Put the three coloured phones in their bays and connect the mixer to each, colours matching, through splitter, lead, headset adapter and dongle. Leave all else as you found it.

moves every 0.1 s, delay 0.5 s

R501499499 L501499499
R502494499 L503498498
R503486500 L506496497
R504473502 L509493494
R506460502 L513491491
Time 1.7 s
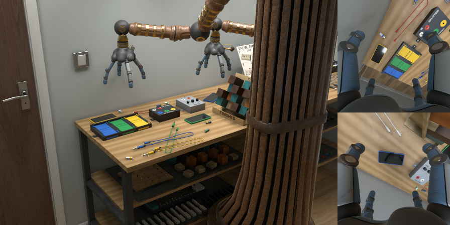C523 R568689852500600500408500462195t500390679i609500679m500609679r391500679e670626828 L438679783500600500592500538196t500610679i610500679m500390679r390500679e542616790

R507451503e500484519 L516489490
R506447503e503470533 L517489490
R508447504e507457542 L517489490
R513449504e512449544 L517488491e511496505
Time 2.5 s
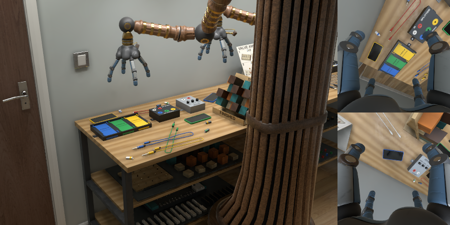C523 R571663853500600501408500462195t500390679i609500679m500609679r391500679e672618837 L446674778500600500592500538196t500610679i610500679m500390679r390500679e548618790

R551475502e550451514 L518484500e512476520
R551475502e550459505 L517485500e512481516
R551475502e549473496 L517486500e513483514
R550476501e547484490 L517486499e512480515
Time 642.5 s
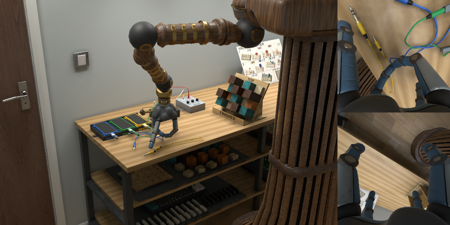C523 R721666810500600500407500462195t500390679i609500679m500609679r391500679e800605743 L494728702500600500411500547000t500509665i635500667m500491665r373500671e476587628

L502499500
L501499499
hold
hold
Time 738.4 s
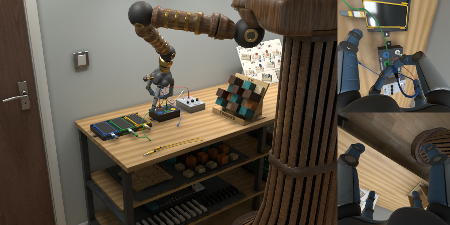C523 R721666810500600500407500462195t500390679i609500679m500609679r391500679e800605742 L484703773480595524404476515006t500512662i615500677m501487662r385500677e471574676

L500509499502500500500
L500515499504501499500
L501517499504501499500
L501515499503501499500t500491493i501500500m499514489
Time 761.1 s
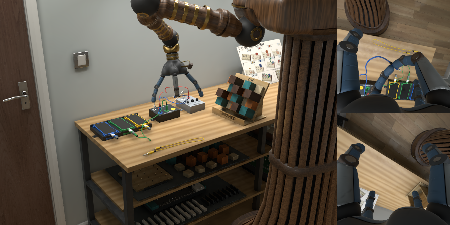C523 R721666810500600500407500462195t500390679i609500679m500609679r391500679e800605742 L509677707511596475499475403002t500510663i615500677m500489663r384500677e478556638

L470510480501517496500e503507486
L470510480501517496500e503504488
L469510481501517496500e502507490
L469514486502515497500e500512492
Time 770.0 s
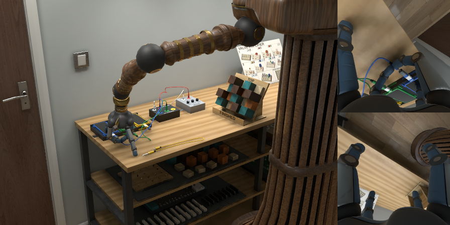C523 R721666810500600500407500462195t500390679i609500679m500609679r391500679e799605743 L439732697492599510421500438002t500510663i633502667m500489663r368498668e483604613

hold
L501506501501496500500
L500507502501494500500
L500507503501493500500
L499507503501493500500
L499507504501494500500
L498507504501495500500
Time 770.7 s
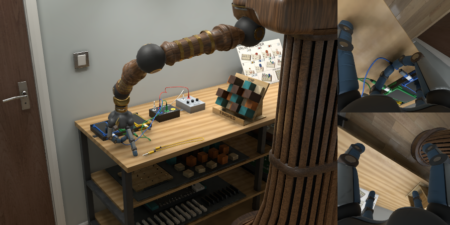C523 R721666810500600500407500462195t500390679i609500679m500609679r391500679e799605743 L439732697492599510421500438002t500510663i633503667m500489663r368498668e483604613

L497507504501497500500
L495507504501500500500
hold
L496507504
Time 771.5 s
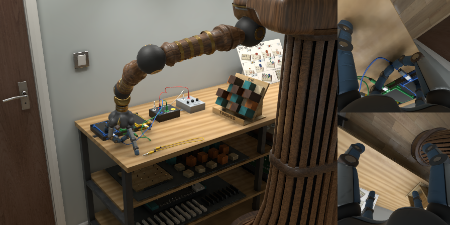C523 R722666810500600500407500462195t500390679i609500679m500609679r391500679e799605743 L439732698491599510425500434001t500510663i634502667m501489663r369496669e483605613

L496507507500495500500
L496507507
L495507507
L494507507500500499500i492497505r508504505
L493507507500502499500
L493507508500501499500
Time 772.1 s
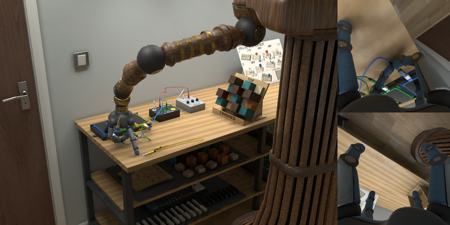C523 R722666810500600500407500462195t500390679i609500679m500609679r391500679e799605743 L439732698491599510425500434001t500510663i635502666m501489663r370496669e483605613

L493507508i492500505r508502505
L493507509499498499500
L494507510499497499500i492500505r509502505
hold
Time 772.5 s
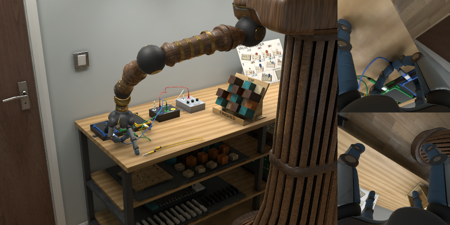C523 R722666810500600500407500462195t500390679i609500679m500609679r391500679e799605743 L439732699490599510426499433001t500510663i636502665m502489663r370497670e483605614

L495507509499498498500
L496508507r508503504
hold
hold
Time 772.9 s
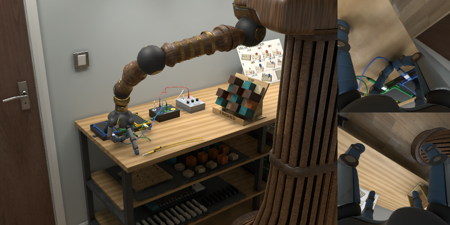C523 R722666810500600500407500462195t500390679i609500679m500609679r391500679e799605743 L438732699490599511425500434001t500510663i637500664m503489663r372497671e483605614

L496508507499498498500
L495508508499497498500
L495508509498497498500
L494508510
L493508510499500498500
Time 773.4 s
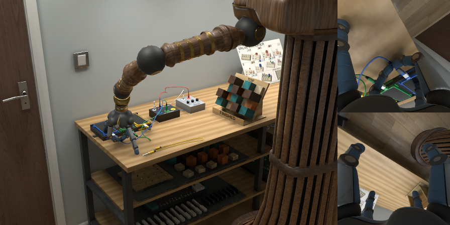C523 R722666810500600500407500462195t500390679i609500679m500609679r391500679e799605743 L438732700489599511426500433001t500510663i637501664m504489663r375497672e483606614

L492508510499502498500
hold
hold
Li492501505r507502504
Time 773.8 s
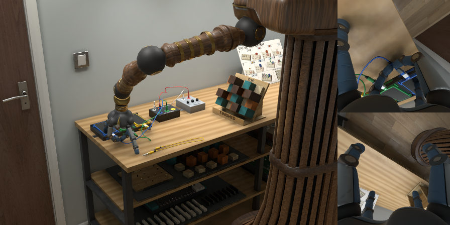C523 R722666810500600500407500462195t500390679i609500679m500609679r391500679e799605743 L438732700489599511427499432001t500510663i637502664m504489663r375496672e482606614

hold
hold
hold
hold
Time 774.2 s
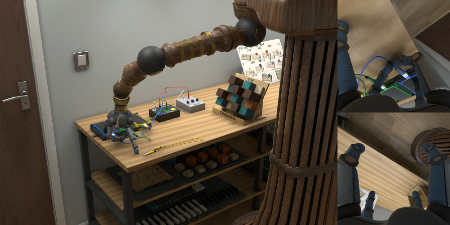C523 R722666810500600500407500462195t500390679i609500679m500609679r391500679e799605743 L437732700489599512426500433001t500510663i638499663m506489663r377498673e483606614

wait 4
L494507508t500476477i494500504m496534463r506502503
L497503504t500488490i497500502m497519484r503501502e494497511
L500500499t500501500i501500500m500501500r499500500
L501500499i501500499m500499500r499500500
L501500500498500498500t500502500i501500499m500498500
Lt500502500m500497500
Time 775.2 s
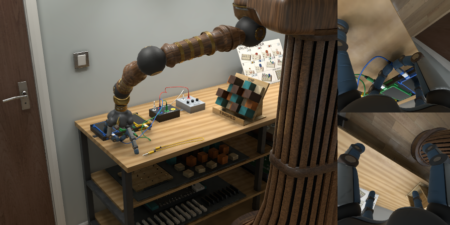C523 R722666810500600500407500462195t500390679i609500679m500609679r391500679e799605743 L437732700489599512426500433001t500510663i638500663m506489663r377498673e483606614

Lt500503500m500496500r501500500
Lt500510500i504500498m497491500r494501496
L501500499t500510500i503500498m496491500r492502495
L501495499t500507500i503500498m495493500r484503490
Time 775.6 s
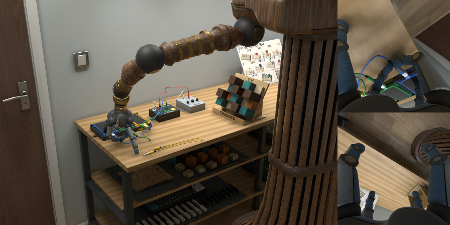C523 R721666810500600500407500463195t500390679i609500679m500609679r391500679e799605743 L437731701490599512426500433003t500511663i638500663m506489663r375498673e482604614

L501489499t500502500i504500497r482502487
L501485499i503500498m498499500r488500491
L501485498i503500498
L502485497499502500500
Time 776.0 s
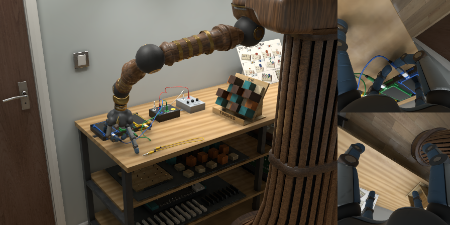C523 R721666810500600500407500462195t500390679i609500679m500609679r391500679e800605743 L437731700490599511426500433016t500518663i641500661m505483663r372498671e482604614

L504484497499505499500i501500499r499500499
L506482496498508498500
L508480494498511498500
L509478494497512498500e500479498
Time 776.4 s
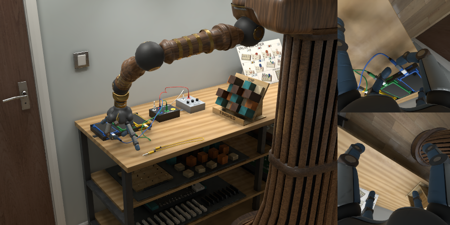C523 R721666810500600500407500462195t500390679i609500679m500609679r391500679e799605743 L437727700491599510426500433025t500522663i644500658m501478663r355500659e482602613

L508480494497511498500e499480502
L505487497499507498500
hold
hold
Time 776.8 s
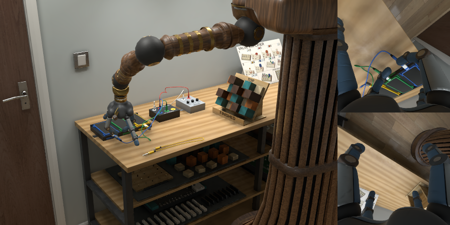C523 R721666810500600500407500462195t500390679i609500679m500609679r391500679e799605743 L439719698493599509420500440025t500522663i645500658m501478663r354500658e483596612

hold
hold
L510498493499508500500
L520496486499516500500
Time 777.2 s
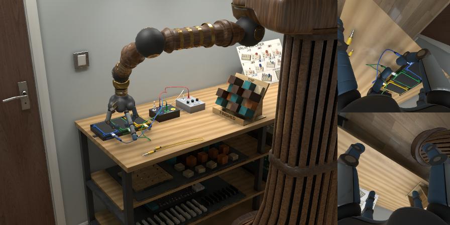C523 R721666810500600500407500462195t500390679i609500679m500609679r391500679e799605743 L442712697496600507412500452025t500522663i646500657m501478663r354500658e483589611

L523495482499518500500
L523495482499518500500
L522496484499518500500e507487490
L522496484499518499500
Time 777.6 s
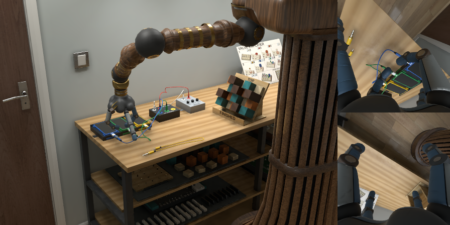C523 R721666810500600500407500462195t500390679i609500679m500609679r391500679e799605743 L442713696497600507412500453025t500522663i646500657m500478663r354500658e483589611

L522496484499518499500e507485492
L521497484498518500500e504480498
L520501487498518500500e501484502
L517505491499518500500e500492502
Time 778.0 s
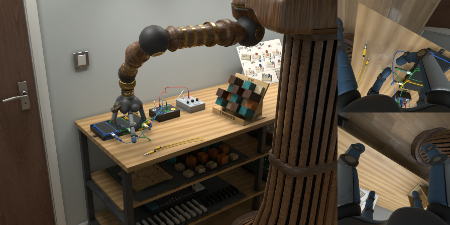C523 R721666810500600500407500462195t500390679i609500679m500609679r391500679e800605742 L452711689498600506402499480025t500522663i646500657m500478663r354500658e487585604

L516507492499518500500
L516508493499518500500
L516508492499518500500
L516508492499518500500
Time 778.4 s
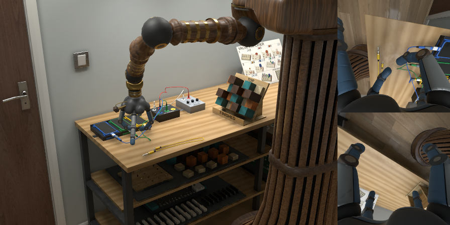C523 R721666810500600500407500462195t500390679i609500679m500609679r391500679e799605743 L461710682499600504400499508025t500522663i646500657m500478663r354500658e490577601

L516507493499518500500
L516508494499518500500
L512511494499514500500
L508514496500509500500
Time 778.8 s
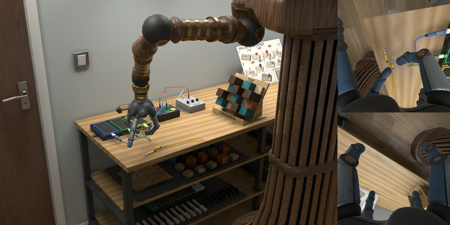C523 R721666810500600500407500462195t500390679i609500679m500609679r391500679e799605743 L469713679500600502407499536025t500522663i646500657m500478663r354500658e490575601

L505518497500504500500
L502518498
L500511499500500500500
L500503500
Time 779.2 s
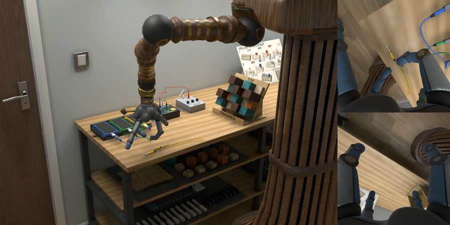C523 R721666810500600500407500462195t500390679i609500679m500609679r391500679e799605743 L475717676500600501420499560025t500522663i646500657m500478663r354500658e490575601

hold
L501499499
hold
hold
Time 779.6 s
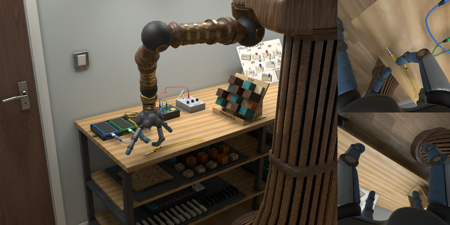C523 R721666810500600500407500462195t500390679i609500679m500609679r391500679e799605743 L477725675500600500424500565025t500522663i646500657m500478663r354500658e489581601

hold
L498504497
L497508495
L496511495500501500500
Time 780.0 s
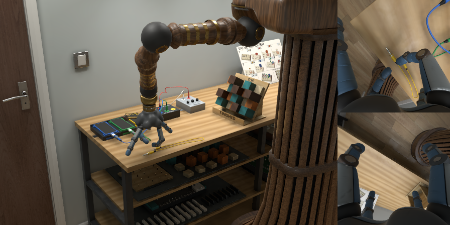C523 R721666810500600500407500462195t500390679i609500679m500609679r391500679e799605743 L477725675500600500424500565025t500522663i646500657m500478663r354500658e489582601

L496513494
L498514496
L499513498
L500512499
L501511499
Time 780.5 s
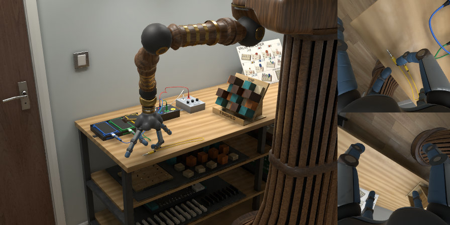C523 R721666810500600500407500462195t500390679i609500679m500609679r391500679e799605743 L476728674500600500424500565025t500522663i646500657m500478663r354500658e489583601

L501508499
L500504500
L500501500
hold
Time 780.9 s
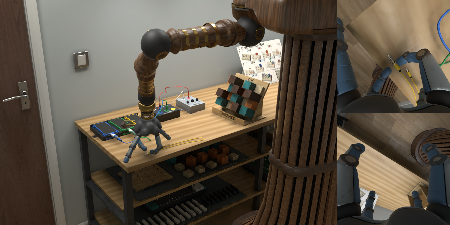C523 R721666810500600500407500462195t500390679i609500679m500609679r391500679e799605743 L474734673500600500424500565025t500522663i646500657m500478663r354500658e489587602

hold
L501500499m499500500
L501501499
Lt500495500m500505500
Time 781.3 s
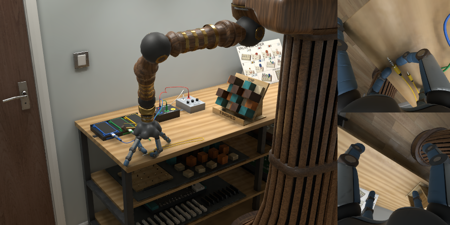C523 R721666810500600500407500462195t500390679i609500679m500609679r391500679e799605743 L474737673500600500424500565025t500522663i646500657m500478663r354500658e488591602

hold
L501502500t500495500
Lt500495500m500504500
Lt500496501m500504501
Lt500496501
Lt500501500m500499500
Lt500499499i498500502m500502498r502500502
Lt500497497i495500505m500505496r507500506
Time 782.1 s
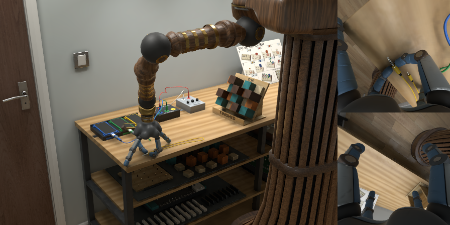C523 R721666810500600500407500462195t500390679i609500679m500609679r391500679e799605743 L474737673500600500424500565015t500517662i646500657m500482662r354500658e488591602

Li492500506m500506496
Li492500506r508500506
Lt500497498i492500506r508500506
L501502499i492500506r508500506
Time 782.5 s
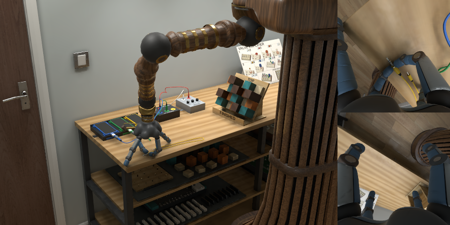C523 R721666810500600500407500462195t500390679i609500679m500609679r391500679e799605743 L474737673500600500424500565009t500513663i646500657m500485663r354500658e488591602

Lr508500506
hold
hold
hold
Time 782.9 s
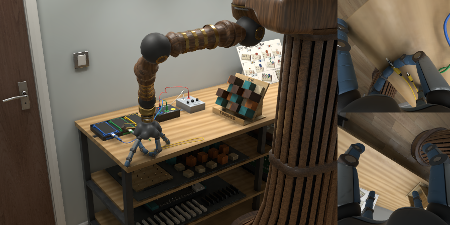C523 R721666810500600500407500462195t500390679i609500679m500609679r391500679e799605743 L474737673500600500424500565008t500513661i640500662m500486661r360500662e488591602

hold
L500500498t500498499i496500503m500503499r504500503
L500498498t500501500i500500501m500501500r500500501
Li501500499m500499500
L501500500500501500500t500502499i501500499m500498499r499500499
L502500500500506500500t500502499i501500499m500497499r498500499
L503500500500511500500r496500497
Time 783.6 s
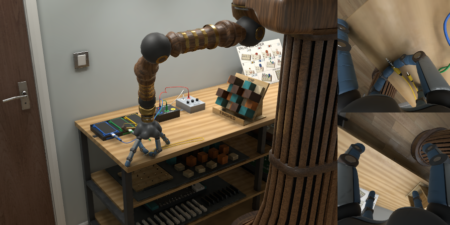C523 R721666810500600500407500462195t500390679i609500679m500609679r391500679e799605743 L475737673500600500424500565008t500513661i639500663m500486661r361500664e488591602

L502500500499508500500m500499500
Li499500501m500501500r501500500
L500499499500501500500t500501501i501500500m500500501r501500500
Lt500502501i503500497r498500498
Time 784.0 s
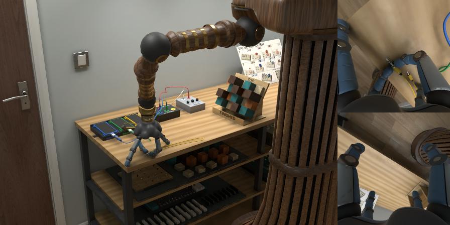C523 R721666810500600500407500462195t500390679i609500679m500609679r391500679e799605743 L475737673500600500426500567011t500515661i639500663m500484661r362500665e488591602

L501500499i504500497m500499501r496500496
Lt500501501i504500496m500499501r495500496
L500501499t500501501i503500497
L500501499t500498501i501500499m500501501r497500498
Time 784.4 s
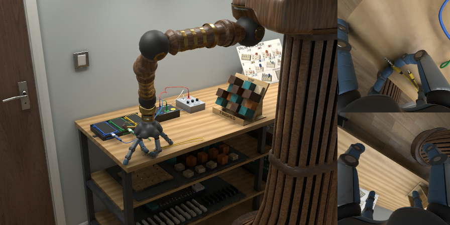C523 R721666810500600500407500462195t500390679i609500679m500609679r391500679e799605743 L475737673500600500432500574014t500516661i640500663m500483661r360500662e487589604

L501501499t500496501m500504501
L501502499
Lt500496501m500504501
Lt500501500m499500500
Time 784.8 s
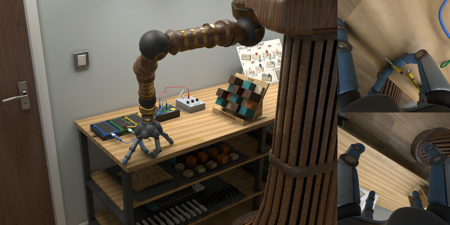C523 R721666810500600500407500462195t500390679i609500679m500609679r391500679e799605743 L475737673500600500433500574016t500518662i644500660m500482662r356500659e487589604

Lt500499499i501500499m500503498r502500501
Lt500497497i497500502m500506495r505500505
Lt500496497i493500506r507500506
Li492500506m500506496r508500506
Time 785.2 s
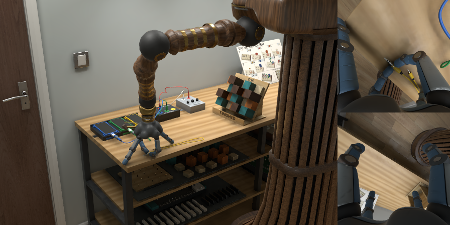C523 R721666810500600500407500462195t500390679i609500679m500609679r391500679e799605743 L475737673500600500433500574009t500514662i643500660m500486662r354500657e487589604

L501502499t500496498i492500506r508500506
Li491500506r508500506
hold
hold
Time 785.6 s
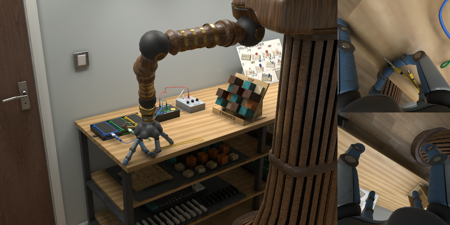C523 R721666810500600500407500462195t500390679i609500679m500609679r391500679e799605743 L475737673500600500433500574007t500514661i640500663m500487661r357500660e487590604

hold
hold
hold
L501499499
